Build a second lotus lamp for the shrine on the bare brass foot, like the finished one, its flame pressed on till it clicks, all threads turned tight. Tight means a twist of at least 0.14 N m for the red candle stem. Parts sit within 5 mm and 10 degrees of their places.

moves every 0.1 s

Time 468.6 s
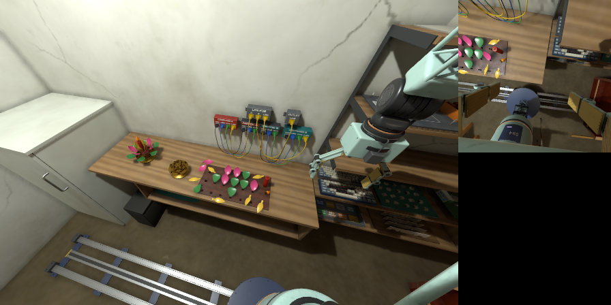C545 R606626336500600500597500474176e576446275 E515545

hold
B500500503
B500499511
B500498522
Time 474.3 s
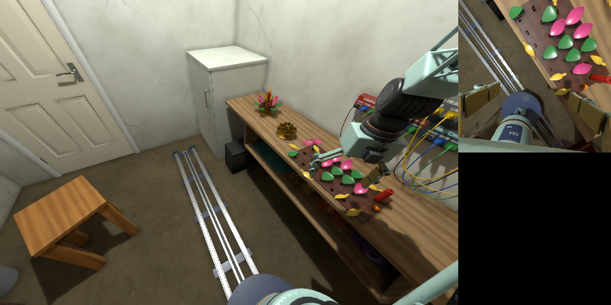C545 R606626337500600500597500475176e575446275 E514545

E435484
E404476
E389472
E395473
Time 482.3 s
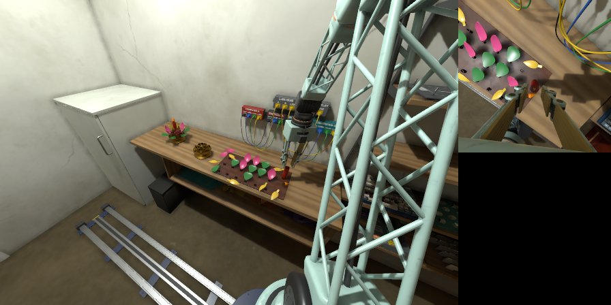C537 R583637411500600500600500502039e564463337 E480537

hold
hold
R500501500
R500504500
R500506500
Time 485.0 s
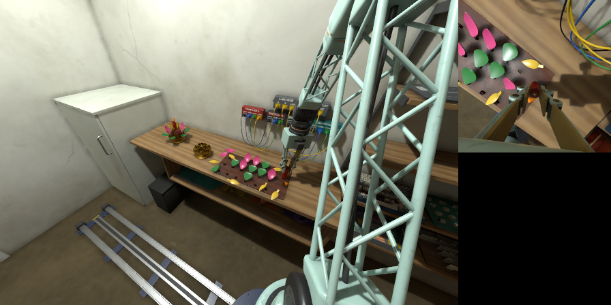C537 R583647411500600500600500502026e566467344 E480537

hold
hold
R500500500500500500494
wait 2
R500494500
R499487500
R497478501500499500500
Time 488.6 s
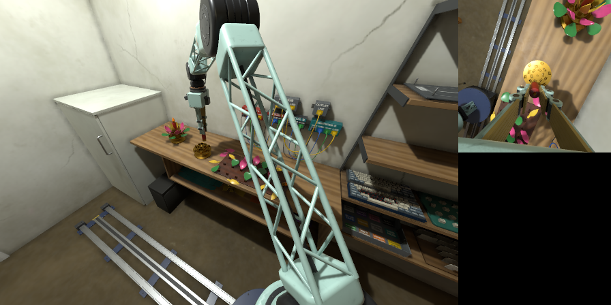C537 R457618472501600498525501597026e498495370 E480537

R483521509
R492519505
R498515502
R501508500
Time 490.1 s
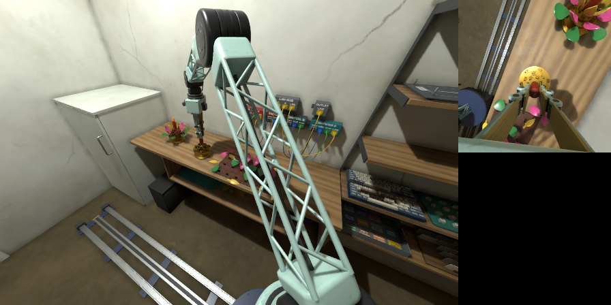C537 R452627475500600499524501597026e495500374 E480537

R500505500
R500505500
R500504500
R500505500
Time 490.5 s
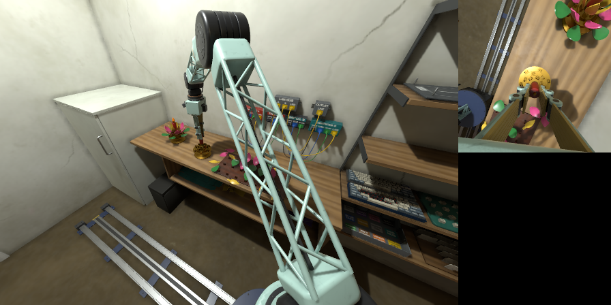C537 R452630475501600499524501597026e495501374 E480537

R500506500
hold
R500502500
hold
hold
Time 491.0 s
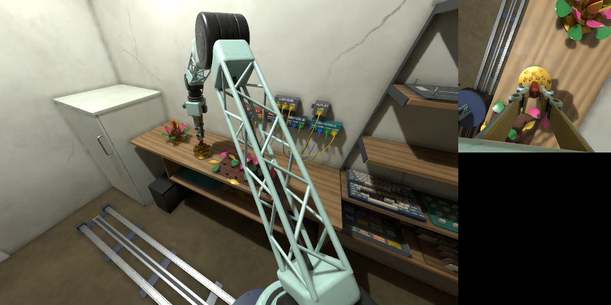C537 R452631475500600499524501597026e495502375 E480537

R501501500500508500500
R501501500500517500500
R500501501500527500500
R500501501500535499500
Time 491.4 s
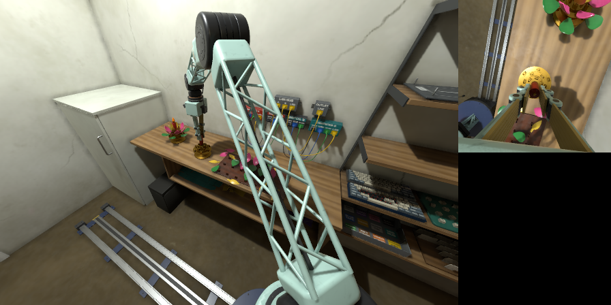C537 R452631475500600499544501590026e495502375 E480537

R500501501501540499500
R501501501501541500500
R501501501501542500500
R501501501501543499500
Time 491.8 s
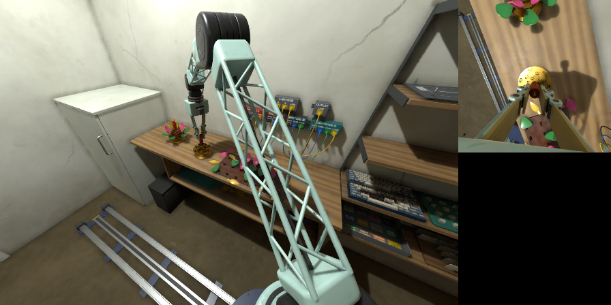C537 R452631475500600499586501551026e495502375 E480537

R500501501500543499500
R501501501500543499500
R501501501501542499500
R501501501501542499500
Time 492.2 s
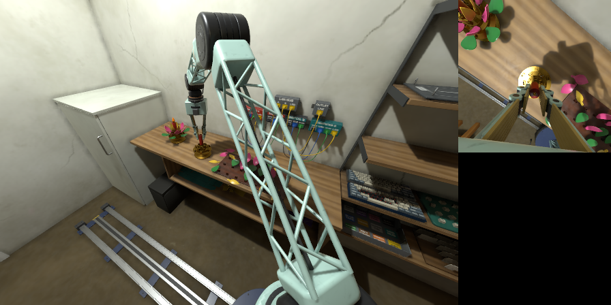C537 R452631475500600499600500493026e495502375 E480537

R501500501501542499500
R501500501500543499500
R501500501500543499500
R501500501500543499500
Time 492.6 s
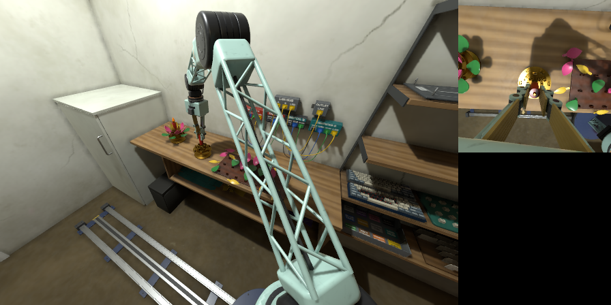C537 R452631475500600499578500437026e495501374 E480537

R501500501500543499500
R501500501500543499500
R501500501500542499500
R502500501500542499500
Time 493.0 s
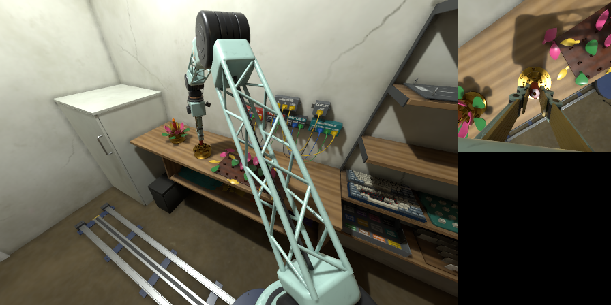C537 R452631475500600500528500404026e495501374 E480537

R502500501500542499500
R502500501500543499500
R501500500500543499500
R501500500500541499500
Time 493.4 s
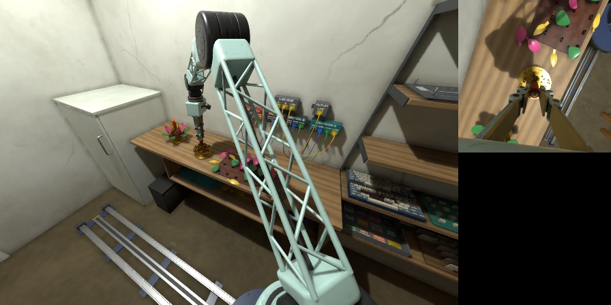C537 R452631475500600500468500405026e495501374 E480537

R501500500500538499500
R502500500500533499500
R502500500500527499500
R502500500500521500500
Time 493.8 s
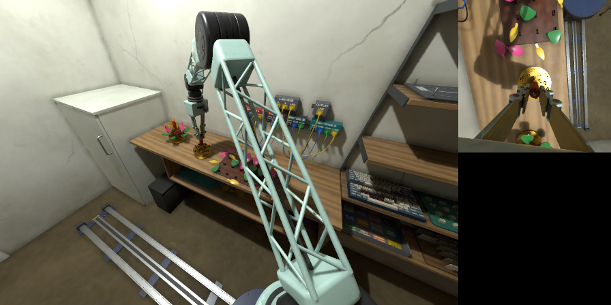C537 R452631475500600500428500430026e495502375 E480537

R501500500500515500500
R501500500500508499500
hold
hold
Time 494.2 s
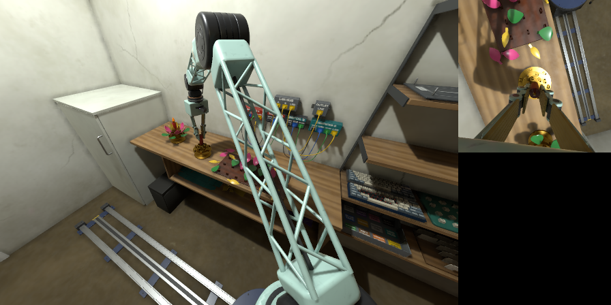C537 R452631475500600499419500441026e495502375 E480537

R502500500500500500510
R502500500500500500509
hold
R500500500
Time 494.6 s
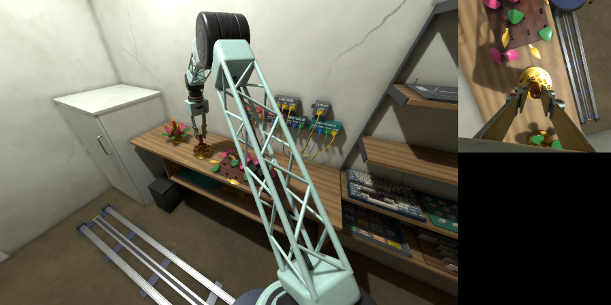C537 R453631475500600499419500441035e495502375 E480537

hold
R499500500500495500500
R500500500500488500500
R500500500500478500500
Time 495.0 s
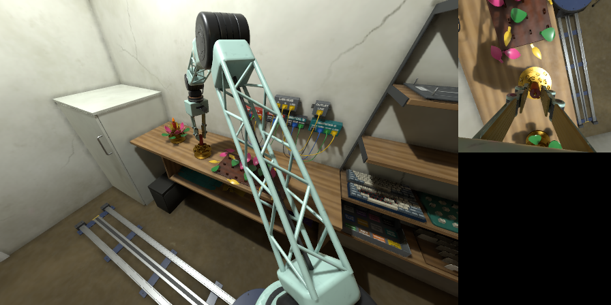C537 R452631475500600499424500435035e495502375 E480537

R500500500500468500500
R500500500500461500500
R500500500500459500500
R500500500500459500500
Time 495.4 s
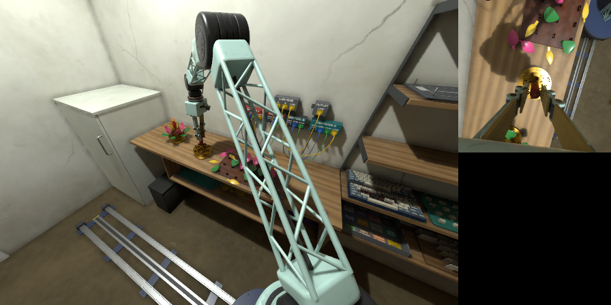C537 R452631475501600500465500406035e495502375 E480537

R500500500500458500500
R500500500499457500500
R500500500499458500500
R500501500500458500500
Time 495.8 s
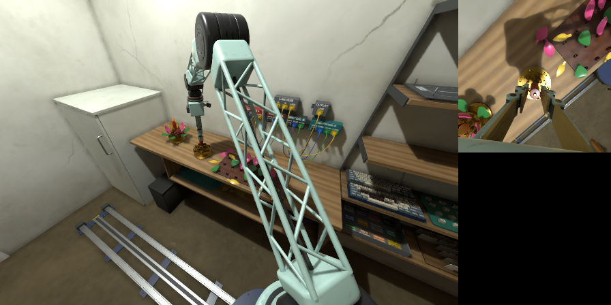C537 R452631475501600499525499403035e495502375 E480537

R500500500500458501500
R500500500500458501500
R501500500500458500500
R500500499500458500500
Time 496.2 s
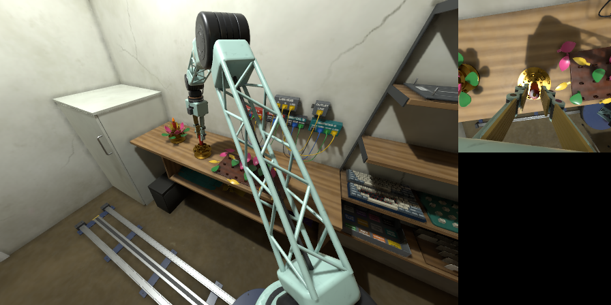C537 R453631475500600500576499435035e495502375 E480537

R500500500500458500500
R500500500499458500500
R500500500499458500500
R500500500500458500500
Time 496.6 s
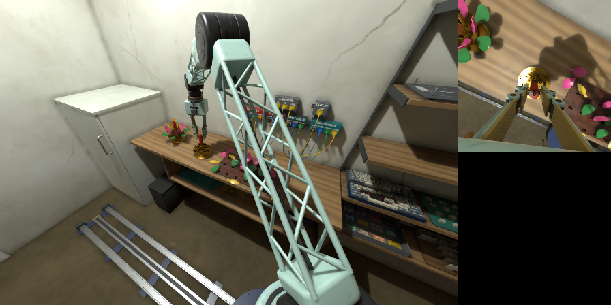C537 R452631475501600499599499490035e495502375 E480537

R500500500500458500500
R500500500500458500500
R500500500500458500500
R500500500499458501500
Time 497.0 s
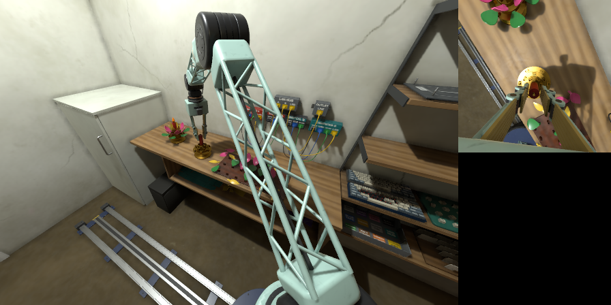C537 R453631475501600500588500548035e495502375 E480537

R500499500499458501500
R500501501500458500500
R500500499500458500500
R500500500500458500500
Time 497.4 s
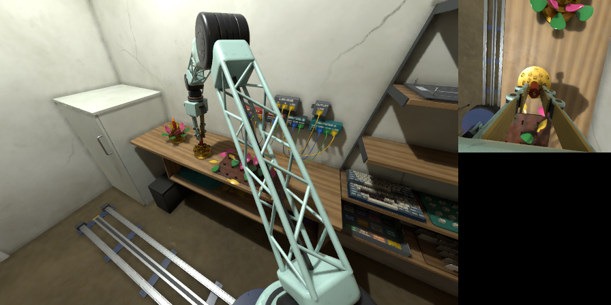C537 R452631475501600499544500590035e495502375 E480537

R500500500500458500500
R500500500500458500500
R500500500500458500500
R500500500500458501500
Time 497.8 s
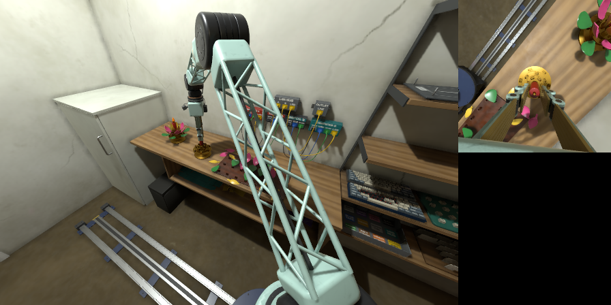C537 R453631475501600499485501599035e495502375 E480537

R500500500499458501500
R500500500500458500500
R500500500500458500500
R500500499500458500500
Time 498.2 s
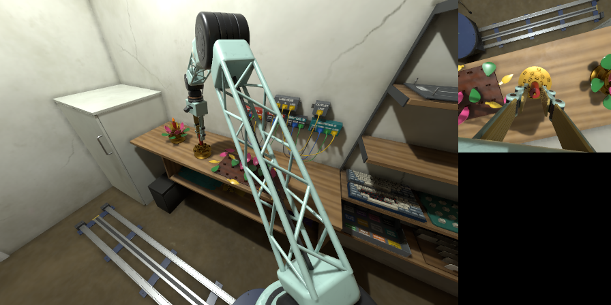C537 R452631475501600499431501573035e495502375 E480537

R500500501500458500500
R499500500500458500500
R500500500500459500500
R500500500499463500500
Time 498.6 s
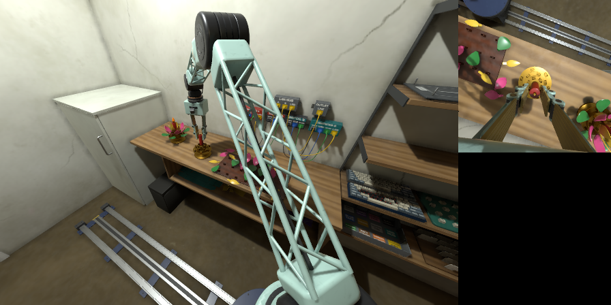C537 R452631475501600500404501528035e495502374 E480537

R500500500499472500500
R500500500500480500500
R500500500500485501500
R500500500500488501500
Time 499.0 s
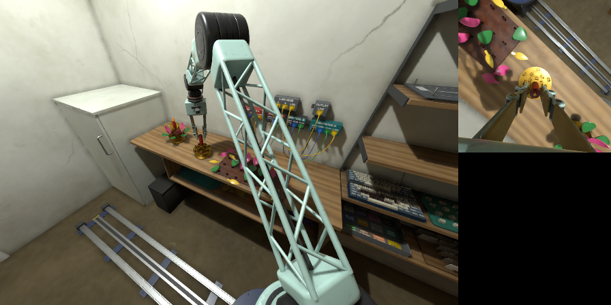C537 R452631475501600499401501488035e495502375 E480537

R501500500500493500500
hold
hold
R500500500500500500486
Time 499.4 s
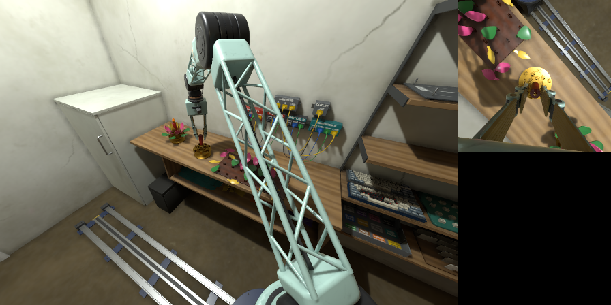C537 R453631475501600499402501482035e495502375 E480537

hold
hold
hold
R501500500500501500500
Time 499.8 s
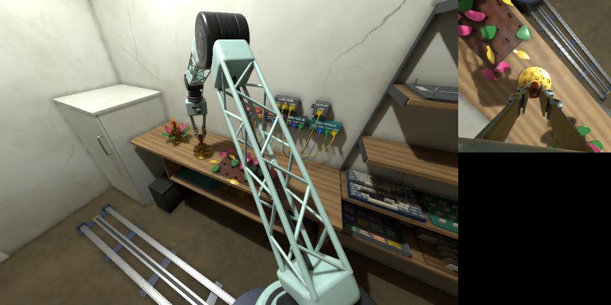C537 R452631475500600499402500481026e495502375 E480537

R501500500500506500500
R501500500500514500493
R501500500500524500504
R501500500500533500500
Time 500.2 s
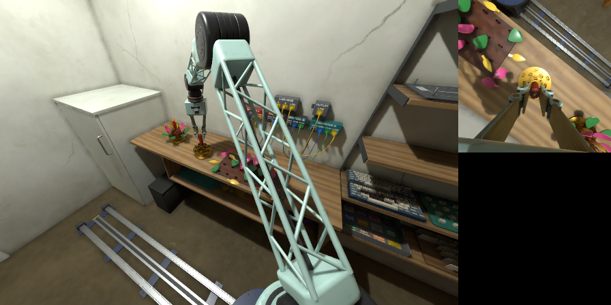C537 R452631475500600499400500505026e495502375 E480537

R501500500500539499500
R501500500500541499500
R501500500500542499500
R501500500500543499500
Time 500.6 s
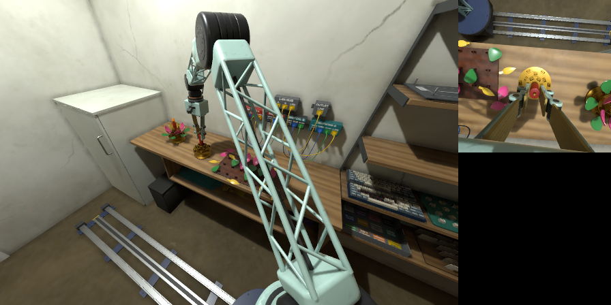C537 R452631475500600499420501560026e495502375 E480537

R501500500500543499500
R501500500500543499500
R501500500500543499500
R501500500500542499500
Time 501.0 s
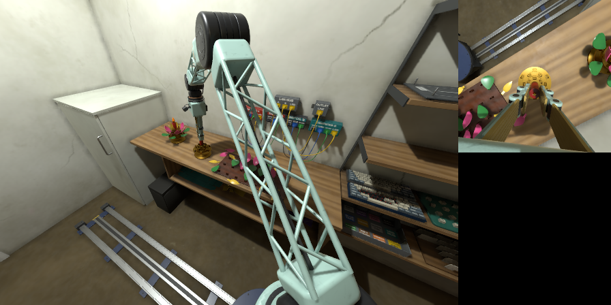C537 R452631475500600499469500595026e495502375 E480537

R501500500500542499500
R501500500500543499500
R501500500500543499500
R501500501500543499500
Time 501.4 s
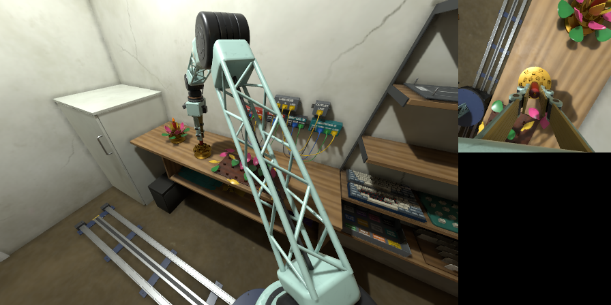C537 R452631475500600499528501596026e495502375 E480537

R501500501500543499500
R501500500500543499500
R501500500500542500500
R501500500501543499500
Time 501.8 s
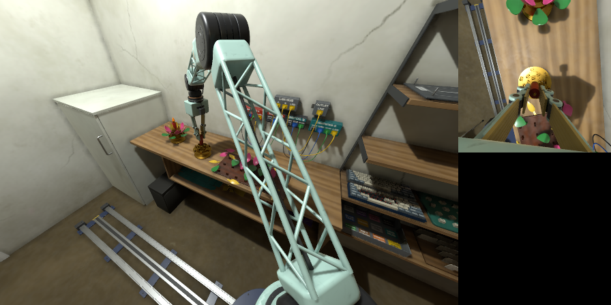C537 R452631475500600499578501563026e495502375 E480537

R501500501500543499500
R501500501500543499500
R501500501500542499500
R501499500501542499500
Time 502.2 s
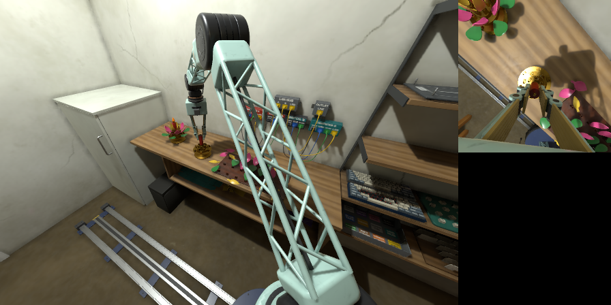C537 R452631475500600499600500507026e495502375 E480537

R501499500501542499500
R501499500501543499500
R501499501500543499500
R501499501500543499500
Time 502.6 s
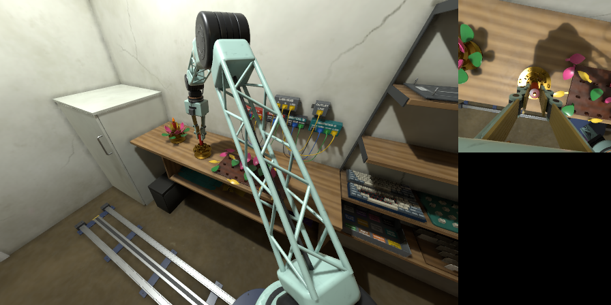C537 R452631475500600499586500448026e495501375 E480537

R501499501500542499500
R501499500500542499500
R501499500500542499500
R501499500500543499500
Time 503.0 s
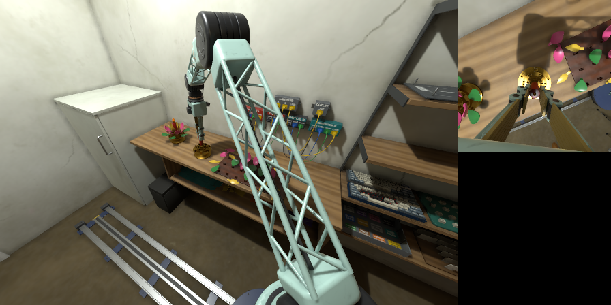C537 R452631475500600500541500409026e495501374 E480537

R501499501500542499500
R501499501500542499500
R501499500500543499500
R501499500500543499500
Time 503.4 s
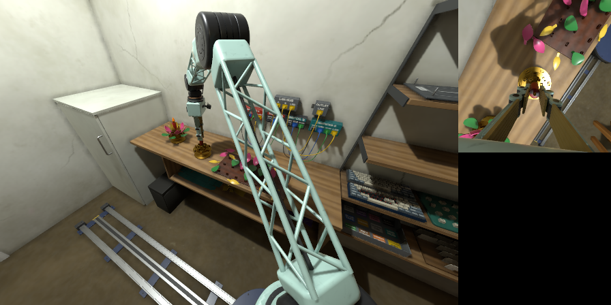C537 R452632475500600499481500402026e495502375 E480537

R501499500500542499500
R501499501500541499500
R501499500500536499500
R501499500500528500500
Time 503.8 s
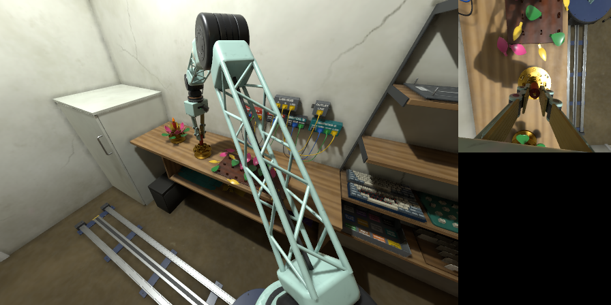C537 R452632475500600499433499425026e495502375 E480537

R501499500501520500500
R501499500500516499500
R501499500500512499500
hold
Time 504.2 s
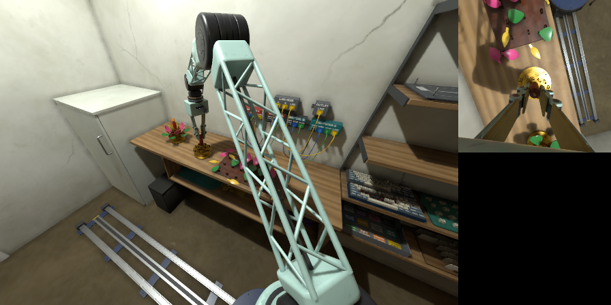C537 R452632475500600499419500441026e495502375 E480537

hold
R501499500500500500510
R501499500500500500509
hold
hold
